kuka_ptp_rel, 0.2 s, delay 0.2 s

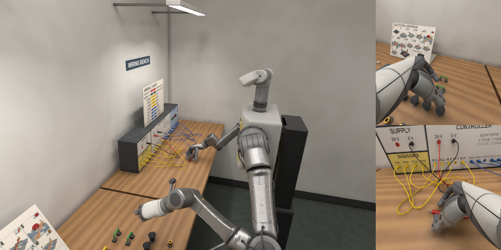R joints -5 70 -43 102 -23 -9 134, 486 -388 15, 19 57 -80, 95 -33 0, 12, tips 16 31 122, 18 71 124, 7 47 80, -11 44 71. L joints -18 52 -1 136 26 -57 84, 483 396 184, 34 -49 -80, -82 -57 0, 12, tips 17 -31 122, 18 -71 123, 7 -46 80, -11 -43 71. Torso joints 803. Base. Camera 115 1146 932, 23 -90 -37, -97 -26 2

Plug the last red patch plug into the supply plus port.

R: PTP_REL {A1 -0.07, A2 -0.40, A3 0.07, A4 -0.31, A5 0.01, A6 0.10, A7 -0.32}
R: GRIP(11.7)
L: PTP_REL {A1 0.04, A2 -0.05, A3 -0.07, A4 -0.06, A5 -0.05, A6 0.00, A7 -0.02}
L: GRIP(11.1)
